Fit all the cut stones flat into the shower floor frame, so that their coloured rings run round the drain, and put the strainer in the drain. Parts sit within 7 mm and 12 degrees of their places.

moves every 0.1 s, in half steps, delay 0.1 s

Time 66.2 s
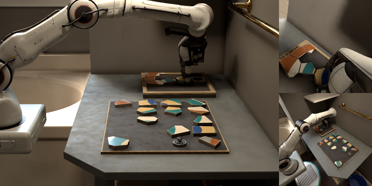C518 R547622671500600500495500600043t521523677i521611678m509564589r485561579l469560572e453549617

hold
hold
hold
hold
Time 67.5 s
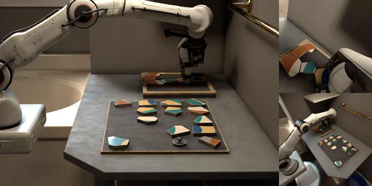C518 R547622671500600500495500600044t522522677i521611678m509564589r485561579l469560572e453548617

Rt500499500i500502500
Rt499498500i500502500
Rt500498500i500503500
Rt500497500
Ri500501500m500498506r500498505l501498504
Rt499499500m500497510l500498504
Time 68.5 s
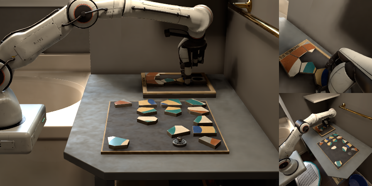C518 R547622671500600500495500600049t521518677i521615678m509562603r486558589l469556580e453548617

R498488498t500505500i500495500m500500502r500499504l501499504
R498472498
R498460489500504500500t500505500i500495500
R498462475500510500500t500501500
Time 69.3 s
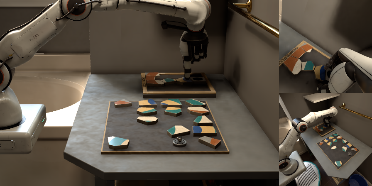C518 R548614658500600500515500599038t521525676i521607678m509562604r486557593l470555584e445536610

R501498381500554500500i500502500
R500498376500556500500t500497500
R499496380498554500500
R501498381498554500500
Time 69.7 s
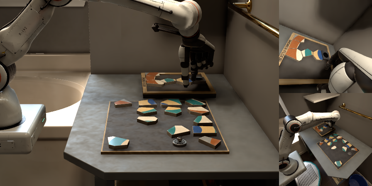C518 R548614632499600501553500585039t521525676i521608678m509562605r486557594l470555585e433526601

R501498381498554500500
R502498379498554500500
R502500389496550499500
R501508405496542499500
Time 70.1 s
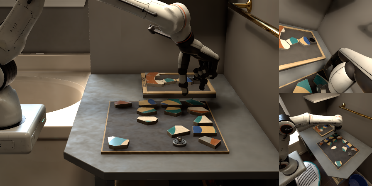C518 R549614606499600502582500557039t521524676i521608678m509562605r486557594l470555585e426521596

R499516429496532499500
R500522453496522499500
R500520474496512499500
hold
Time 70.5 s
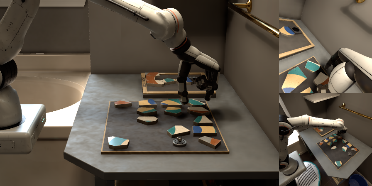C518 R549618593499600501593501538039t521524676i521608678m509562605r486557594l470555585e425520594

hold
hold
hold
hold
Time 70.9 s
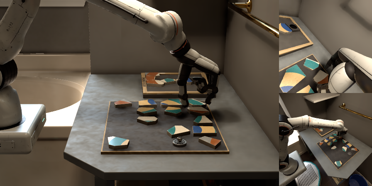C518 R549619592499600500593501537039t521524676i521608678m509562605r486557594l470555585e424520594

R500500502
hold
hold
hold
R498508500
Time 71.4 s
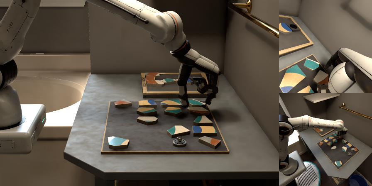C518 R549619592499600500593501537039t521524676i521608678m509562605r486557594l470555585e425520594

R496518497500502498500
R496524497
R498520500
R498514500
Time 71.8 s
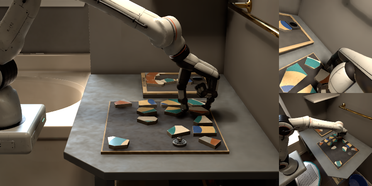C518 R549624592499600500593501536039t521524676i521608678m509562605r486557594l470555585e426521594

R498506502
hold
hold
R498500500t500506500i500496500
hold
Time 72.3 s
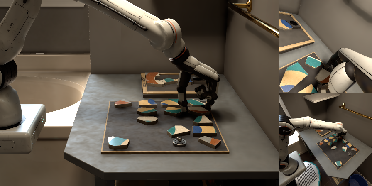C518 R549625592500600500593500536038t521525677i521608678m509562605r486557594l470555585e426521594

Ri500496500
Rt500505500i500496500
Rt500505500i500496500
Ri499500500
Rt500503500i500497500
Rt501508499i501491499m500500497r500500497l501500497
Rt501514497i502485497m500500495r500500496l501501496
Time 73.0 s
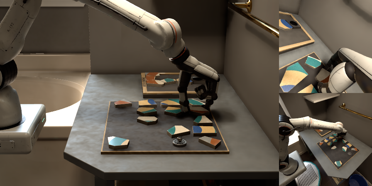C518 R549625592499600500593501536031t521531677i521604678m509562605r486557594l470555585e426521594

Rt501515497r500500496
Rt501516497i501485497m500500495r500500496l501501496
Rm500500496r500500496
Rm500500496r500501496l501501497
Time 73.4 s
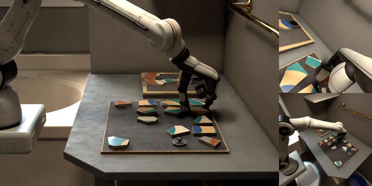C518 R549625592499600500593501536029t521531677i521602678m509562598r486557588l470557579e426521594

Rm500500496r500501496l500501497
Rm500500496r500501496l500501497
R498494500m500500496r500501496l500501497
R498480500m500501496r500501496l500501497
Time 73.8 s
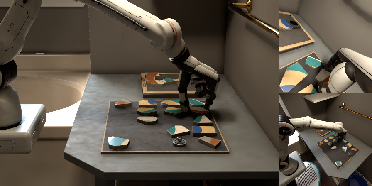C518 R549625592499600500593501536029t521531677i521602678m509562593r486558583l470558575e426521594

R495462507502502500500
R490450523500506500500t501516497m500502498r499502498l500501498
R482454548500514500500
R472470572500522500500
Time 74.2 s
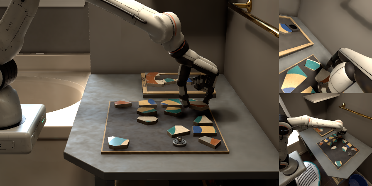C518 R548617595499600500594501533030t521531677i521602678m509564590r486559580l469559572e421518597

R465484588500526500500
R465492590498526500500
R467496588498526500500
R468498584500524500500
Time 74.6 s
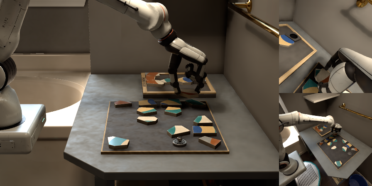C518 R541614614500600500599500514030t521531677i521602678m509564589r486560580l469560572e411513604

R468498582500524502500
R468496582500526502500
R468496584500526500500
R468502582500524500500
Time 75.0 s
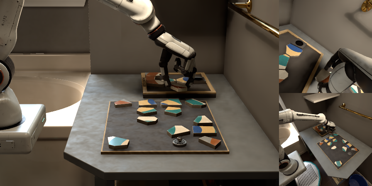C518 R535614632500600500600500495030t521531677i521602678m509564589r486560580l469560572e406512609

R469508578500524500500
R476512559500518502500
R484514538502510502500
R493510517502504502500
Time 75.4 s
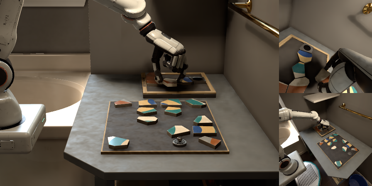C518 R529616646500600499598500480030t521531677i521602678m509564589r486560580l469560572e406513614

hold
R498498498500500500500
hold
hold
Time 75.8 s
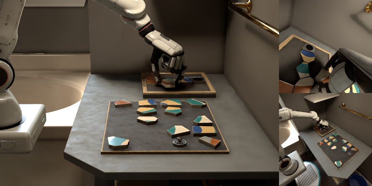C518 R529617648499600499598501478030t521531677i521602678m509564589r486560580l469560572e407513614

hold
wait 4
R498502498
R498506498500502498500
R498510498
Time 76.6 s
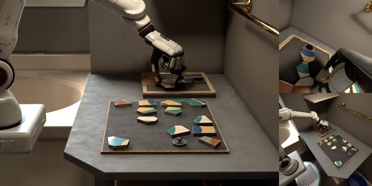C518 R529618648500600499598500478030t521531677i521602678m509564589r486560580l469560572e407513614

R498512500
R498510498t500516497r500501499
R496508497
R496506497
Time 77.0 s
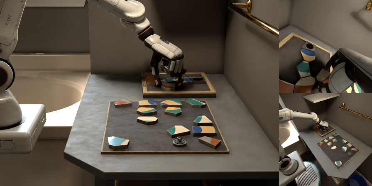C518 R529621648500600499597500477030t520532677i521602678m509564589r486561579l469560572e408513614

R496506497
hold
hold
hold
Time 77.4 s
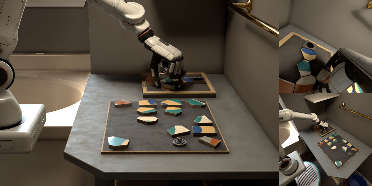C518 R528622647500600499597500478030t520531677i521602678m509564589r486561579l469560572e408513614

R498498498t500508499i501493499
Rt501500500i500499500
Rt500499500i500501500
Rt500499500i500502500
Rt500498500i500502500
Rt500497500i500502500
